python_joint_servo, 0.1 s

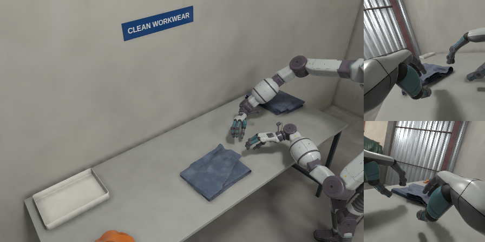R joints 86 44 -118 64 25 50 68, 754 -202 883, 5 68 -73, 51 62 60, 62, tips 21 17 153, 30 99 155, 6 99 155. L joints 40 12 -66 98 -41 -87 96, 674 -88 886, 61 1 -79, -70 -45 -55, 50, tips 21 -23 154, 30 -93 155, 6 -94 155. Torso joints 550. Base. Camera 851 1436 2176, 14 -80 -58, -99 -14 -4
right.servo_j([1.493, 0.763, -2.057, 1.117, 0.435, 0.879, 1.179])
right.gripper.move(0.062)
right.move_thumb(0.021, 0.017, 0.153)
right.move_index(0.030, 0.099, 0.155)
right.move_middle(0.006, 0.099, 0.155)
left.servo_j([0.697, 0.202, -1.144, 1.708, -0.711, -1.524, 1.675])
left.gripper.move(0.050)
left.move_thumb(0.021, -0.023, 0.154)
left.move_index(0.030, -0.093, 0.155)
left.move_middle(0.006, -0.094, 0.155)
torso.move(0.550)
base.move(0.000, 0.000, 0.000)

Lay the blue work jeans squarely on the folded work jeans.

right.servo_j([1.479, 0.769, -2.034, 1.156, 0.465, 0.809, 1.168])
right.move_thumb(0.022, 0.017, 0.153)
right.move_index(0.030, 0.098, 0.155)
right.move_middle(0.006, 0.098, 0.155)
left.servo_j([0.687, 0.156, -1.135, 1.621, -0.790, -1.548, 1.766])
left.move_thumb(0.021, -0.022, 0.154)
